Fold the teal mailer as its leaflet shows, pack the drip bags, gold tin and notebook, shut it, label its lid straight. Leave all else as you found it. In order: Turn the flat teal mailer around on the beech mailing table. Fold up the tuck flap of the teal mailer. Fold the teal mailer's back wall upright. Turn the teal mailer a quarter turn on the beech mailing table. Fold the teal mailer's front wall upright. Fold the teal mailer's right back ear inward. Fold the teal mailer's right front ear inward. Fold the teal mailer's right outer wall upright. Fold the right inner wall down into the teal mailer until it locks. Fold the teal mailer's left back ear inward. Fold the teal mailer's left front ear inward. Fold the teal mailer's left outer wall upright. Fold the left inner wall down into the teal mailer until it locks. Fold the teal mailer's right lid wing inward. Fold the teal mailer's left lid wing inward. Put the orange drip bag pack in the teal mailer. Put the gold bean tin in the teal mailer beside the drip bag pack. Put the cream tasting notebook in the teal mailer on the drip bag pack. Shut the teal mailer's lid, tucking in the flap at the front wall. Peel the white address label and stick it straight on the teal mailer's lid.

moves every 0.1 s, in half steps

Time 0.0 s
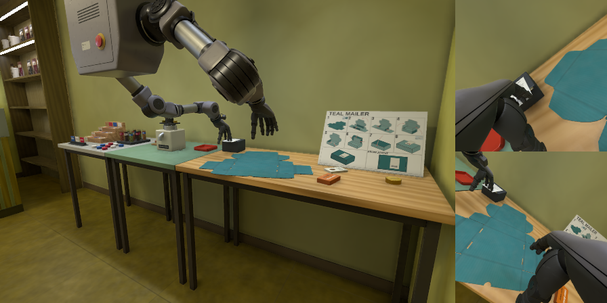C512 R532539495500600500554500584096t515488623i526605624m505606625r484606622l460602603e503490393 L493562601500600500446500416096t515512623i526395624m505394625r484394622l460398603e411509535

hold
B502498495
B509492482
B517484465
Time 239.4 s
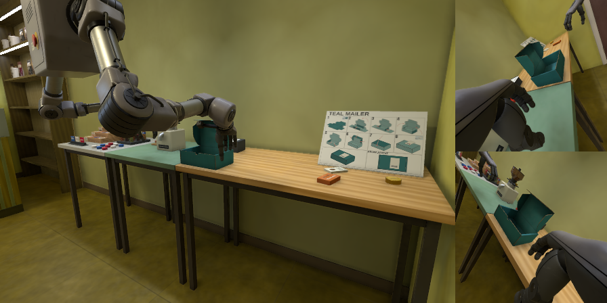C512 R494554481500598521504479598070t515504625i524589626m505589625r485590622l463589609e445508383 L383554589521598501402521493048t515484624i523421625m505422625r486421622l465421609e287508537

R505500497 B502453542
R502500499 B503444549
L502500499 B503439554
B504435558
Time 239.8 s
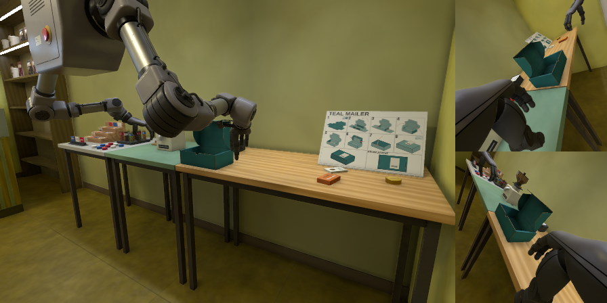C512 R508554483498598521491479597070t515504625i524589626m505589625r485590622l463589609e472508380 L383554576521598504404521480048t515484624i523421625m505422625r486421622l465421609e294508511

B504431562
B504432561
B504434560
B504436557
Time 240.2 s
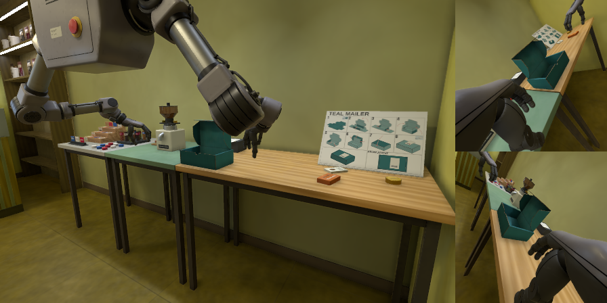C512 R524554490494598520473479594070t515504625i524589626m505589625r485590622l463589609e508508382 L384554558520598508410521463048t515484624i523421625m505422625r486421622l465421609e309508479

B504443551
B503449545
B502459538
B501468529
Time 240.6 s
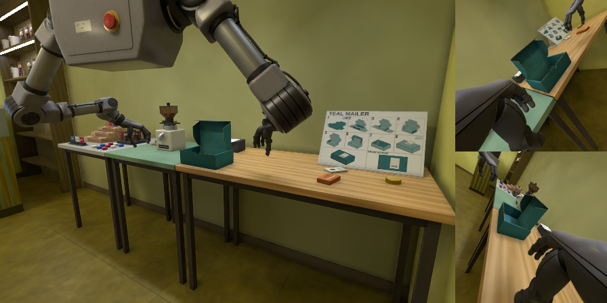C512 R536554497491598519461479590070t515504625i524589626m505589625r485590622l463589609e534508388 L388554546519598510415522451048t515484624i523421625m505422625r486421622l465421609e324508457

B500479520
B500490509
hold
hold
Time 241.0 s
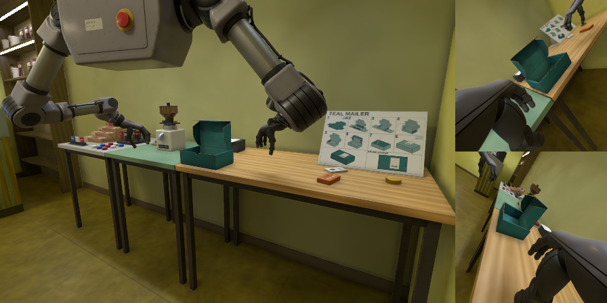C512 R538554499490598519457479588070t515504625i524589626m505589625r485590622l463589609e541508390 L389554542518598511417521448048t515484624i523421625m505422625r486421622l465421609e328508451

hold
hold
hold
R515500495498498500500i500501500 L507502489497502497500
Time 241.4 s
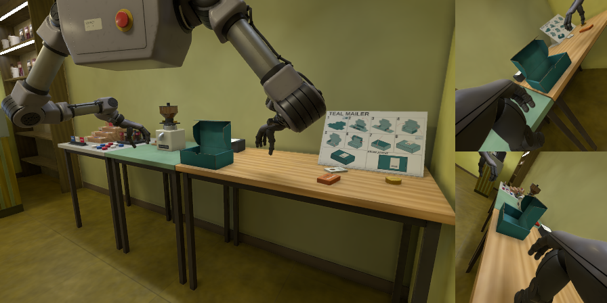C512 R538554499491598519457479588070t515504625i524589626m505589625r485590622l463589609e540508390 L389554543518598511417521448048t515484624i523421625m505422625r486421622l465421609e328508451

R536502488497496497500m500501500r500501500l500501500 L514504475491504496500
R562504480495492497500 L527506455481508491500
R580506474495490497500t500499500l500502499 L534506442476512488500
R596506469493488494500m500501500 L541504432475514484500
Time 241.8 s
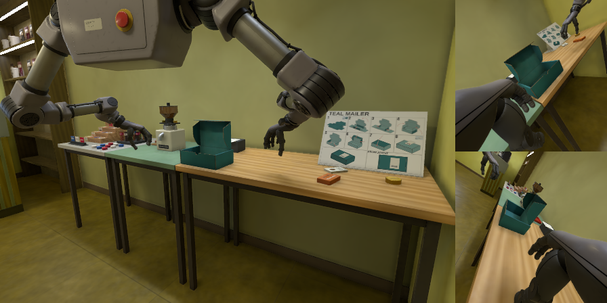C512 R549555495492598515453483586071t515504625i524590626m505590625r485591622l463589609e552498390 L394555534524597499416520450048t515484624i523421625m505422625r486421622l465421609e329508450

R601506466491486494500t500498500i500501500m500502500r500501500 L544502426473516483500
R602506467491486494500 L545502424471516483500
R602506469491488494500t500498500i500502500r500502500l499504499 L544502426474518481500
R601506466491488494500m500501500 L543502424474518479500
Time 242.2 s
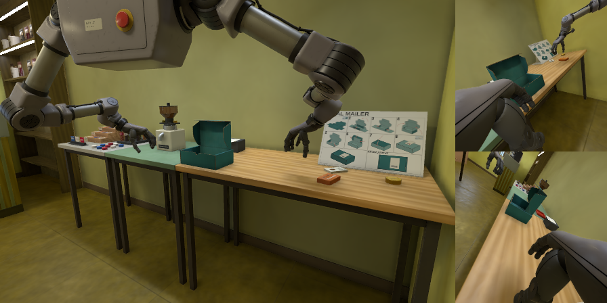C512 R571556488495600509444490582074t515502625i525591626m505592625r485592622l463588609e562486394 L404555517535591477413522457048t515484624i523421625m505422625r486421622l465421609e331511446

R601508466491486494500m500501500l499504498 L541502423474518479500
R601512466491486494500r500501500 L540500425476520478500
R589520470491488494500 L537496429479520476500
R567536479493492494500 L535490430479520476500
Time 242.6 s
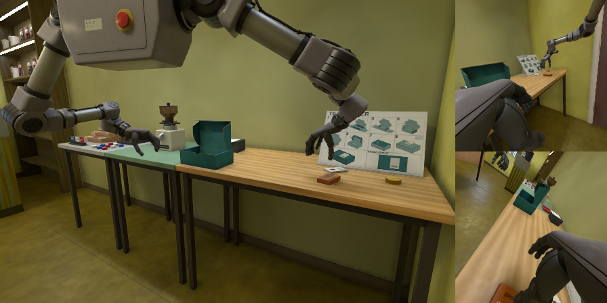C512 R592559481498600503436497577076t515501625i525592626m505593625r485593622l463589609e563488402 L413555500543579457411530465048t515484624i523421625m505422625r486421622l465421609e337514441

R547550484495494497500 L533484430479520476500
R523552491497496497500 L528478435481520477500
R507542497 L523474446485518478500
R500526500 L516478457488514483500
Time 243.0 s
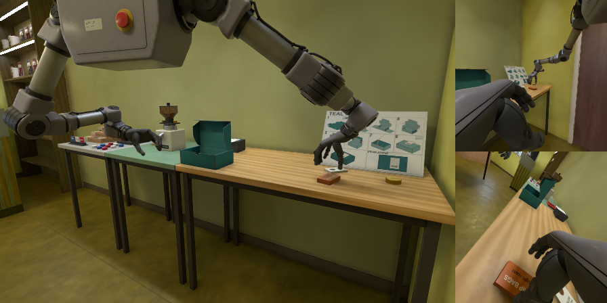C512 R598568478499600501433499575076t515501625i525592626m505593625r485593622l463589609e560494412 L419550486548565441413540473048t515484624i523421625m505422625r486421622l465421609e341517437

L511484472493510488500
L505492487
L503498497
hold
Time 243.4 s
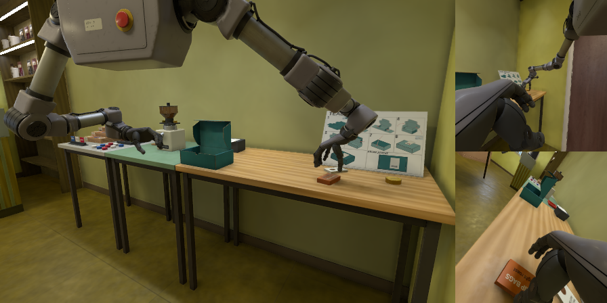C512 R598569479500600500434500575076t515501625i525592626m505593625r485593622l463589609e559495413 L421547482549561437414544475048t515484624i523421625m505422625r486421622l465421609e343517436

L500500500
Rm500499500r500499500l499503499
R500504502t500502500
R501508502t500507500i500497500m500498500r500497500l500501500
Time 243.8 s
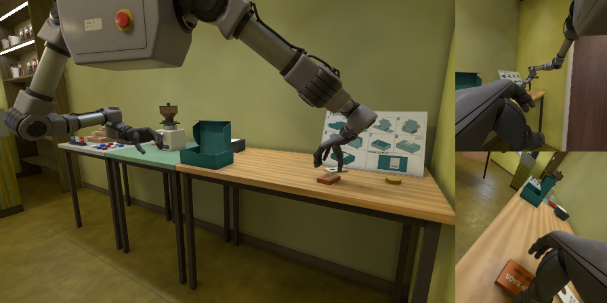C512 R599570479500600500434500575075t515502625i525592626m505592625r485592622l463591609e559495413 L421547482549561437414544475048t515484624i523421625m505422625r486421622l465421609e343517436

R501514502500502500500t500501500i500499500m500498500
R502522500t500501500r500496500l501497501
R502530500498502500500t500505500i500497500m500497500l500498501
R502536500t500502500i500498500m500497500l501497500
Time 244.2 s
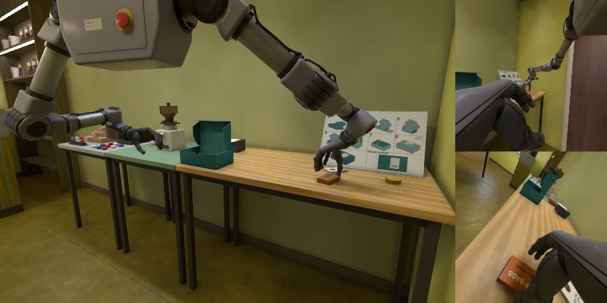C512 R599575479500600500435500576068t515506625i524589626m505589625r486588622l463588609e558497417 L421547482549561437414544475048t515484624i523421625m505422625r486421622l465421609e343517436

R502538500t500502500i500497500m500497500r500498500
R500536500i500501500m500499500
R500526500t500505500i500498500m500499500
R500516500t500501500i500499500m500499500
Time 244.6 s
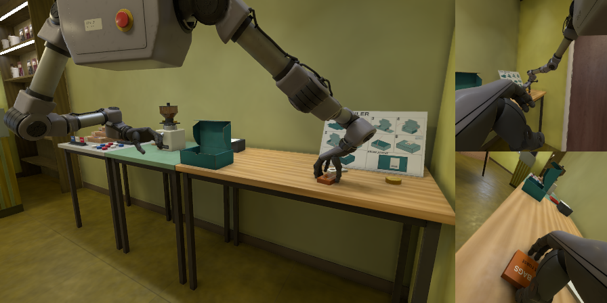C512 R599581479500600500435500576064t515509625i524588626m505587625r486587622l464583611e556499424 L421547482549561437414544475048t515484624i523421625m505422625r486421622l465421609e343517436

Ri500500499
Rt500505500i500497500m500497500
Rt500498500i500499500m500499500
Rt500501500i500497500m500497500r500497500l500502499
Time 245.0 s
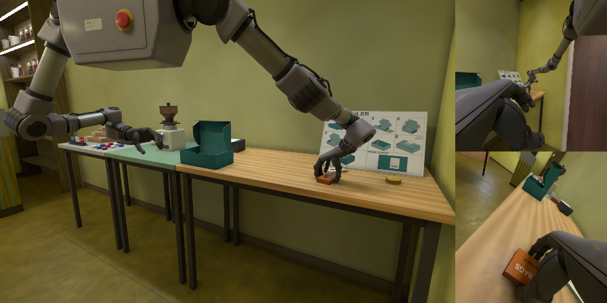C512 R599582479500600500435500576060t515510625i524586626m505585625r486587622l464583611e556499425 L421547482549561437414544475048t515484624i523421625m505422625r486421622l465421609e343517436

R500500500t500503500i500496500m500495500r500495500l500501499
Rt500503500l500501499
Rt500503500i500495500m500495500r500495500l500502498
Rt500503500i500495500m500495500r500495500
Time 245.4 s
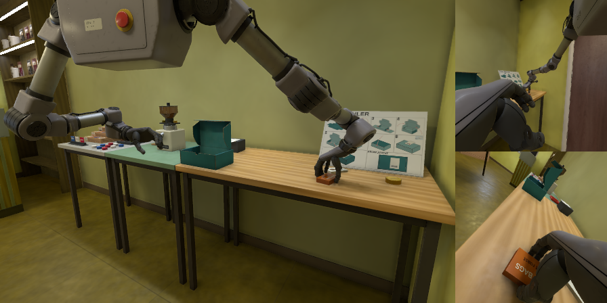C512 R599582479500600500435500576053t515512625i524581625m505580625r486581622l465582611e556499425 L421547482549561437414544475048t515484624i523421625m505422625r486421622l465421609e343517436

Ri500495500m500495500r500495500
Rt500498500i500495500m500501500r500495500l500499499
Rt500500499i500499500m500499500r501494500l501495500
Rt500506499i500498499r500498500l502491500
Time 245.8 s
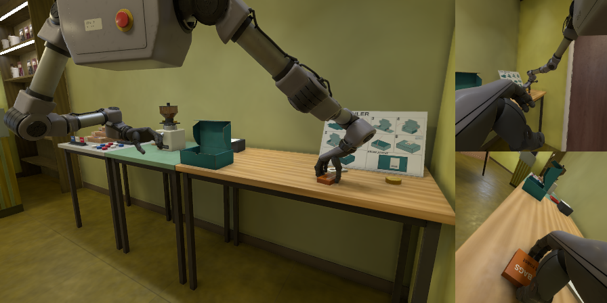C512 R599582479500600500435500576053t515510625i523578626m505579625r487576622l465580609e556499425 L421547482549561437414544475048t515484624i523421625m505422625r486421622l465421609e343517436

Rt500512499i500496499m500496499r500498500
Rt500514499i500494499r500498499
Rm500497499r500497499
Rt501514498i499492499m500495499l500498500
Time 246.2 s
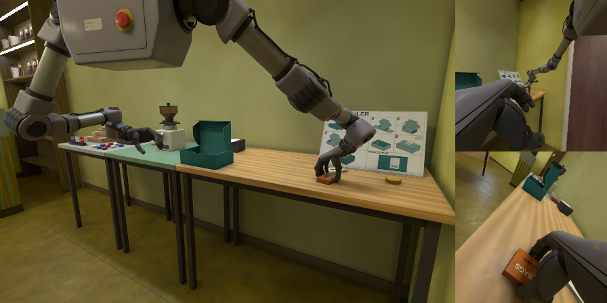C512 R599582479500600500435500576050t515513624i523577625m505577625r487576622l466574609e556499425 L421547482549561437414544475048t515484624i523421625m505422625r486421622l465421609e343517436

hold
hold
Rt500513499
hold
hold
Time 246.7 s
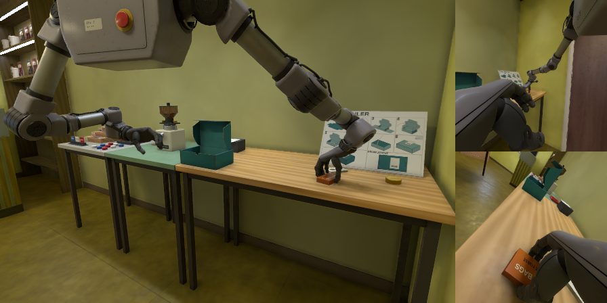C512 R599582479500600500435500576049t515513624i523577625m505577625r487576621l467573609e556499425 L421547482549561437414544475048t515484624i523421625m505422625r486421622l465421609e343517436

hold
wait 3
R498494500
R498484500
R500466500
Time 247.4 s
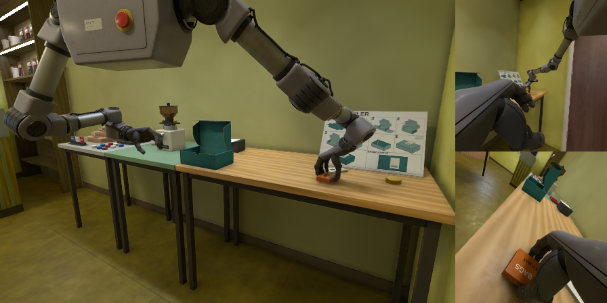C512 R599580479500600500435501576049t515513624i523577625m505577625r487576621l467573609e556499423 L421547482549561437414544475048t515484624i523421625m505422625r486421622l465421609e343517436

R502446500500502500500
R497432503500504500500
R492428506500508500500
R480442516501518502500
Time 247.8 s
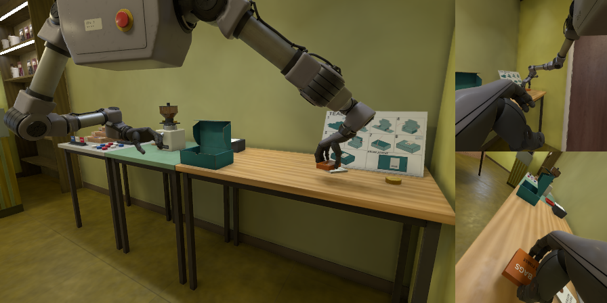C512 R598566480501600499438501579049t515513624i523577625m505577625r487576621l467573609e560494411 L421547482549561437414544475048t515484624i523421625m505422625r486421622l465421609e343517436

R470460524501526502500
R460480530500532502500
R455488533500536500500
R455492533502538500500
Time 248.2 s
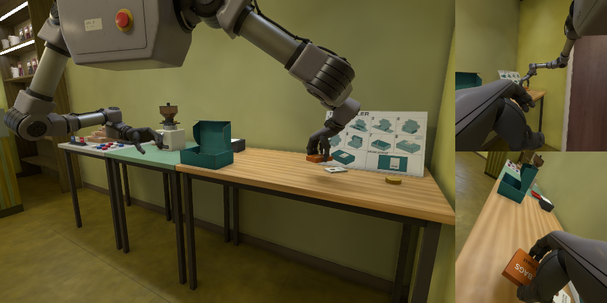C512 R589561486500600499458501591049t515513624i523577625m505577625r487576621l467573609e560491401 L421547482549561437414544475048t515484624i523421625m505422625r486421622l465421609e343517436

R455492534502540500500
R452492536502540500500
R453494534500538500500
R455494533500538500500
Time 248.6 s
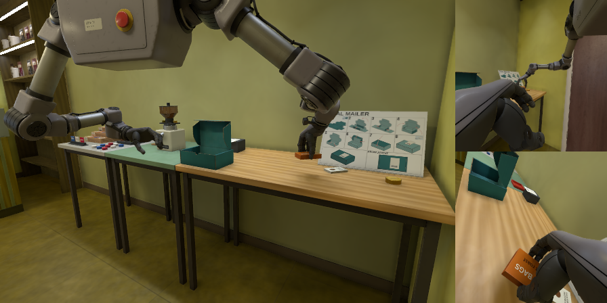C512 R580560493500600499486501599049t515513624i523577625m505577625r487576621l467573609e556496396 L421547482549561437414544475048t515484624i523421625m505422625r486421622l465421609e343517436

R455492534500540500500
R455492534500538500500
R457492535502538500500
R457492535502538500500
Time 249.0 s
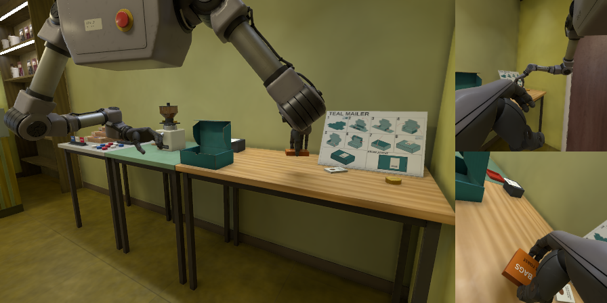C512 R570558501499600500514500599049t515513624i523577625m505577625r487576621l467573609e544508399 L421547482549561437414544475048t515484624i523421625m505422625r486421622l465421609e343517436

R457492533500538500500
R455492534499538498500
R455494533499538498500
R455492534500538500500
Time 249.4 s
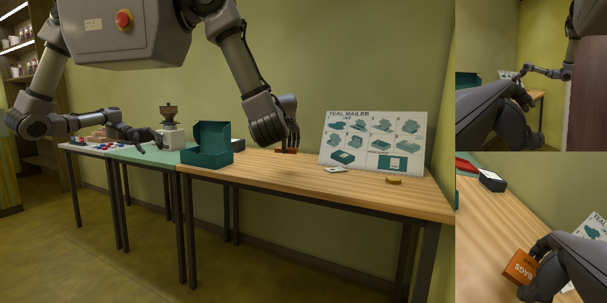C512 R561556508500600500541500591049t515513624i523577625m505577625r487576621l467573609e526521409 L421547482549561437414544475048t515484624i523421625m505422625r486421622l465421609e343517436

R457492535500538500500
R457492535498538500500
R453494534498538500500
R455494534500538498500
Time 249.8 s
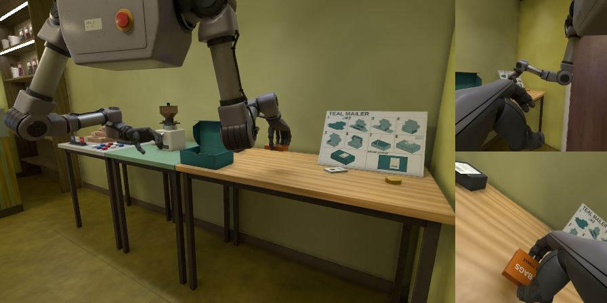C512 R551555515499600500565501576049t515513624i523577625m505577625r487576621l467573609e506527423 L421547482549561437414544475048t515484624i523421625m505422625r486421622l465421609e343517436

R455492533500536498500
R460494532498536500500
R462494530498532500500
R472494524500524500500
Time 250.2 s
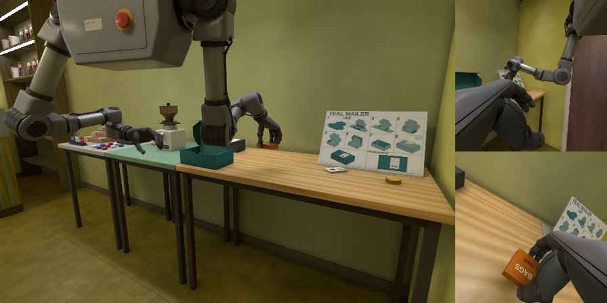C512 R543553521499600500582501558049t515513624i523577625m505577625r487576621l467573609e490526435 L421547482549561437414544475048t515484624i523421625m505422625r486421622l465421609e343517436

R480496516500518500500
R490500506
hold
R500500500
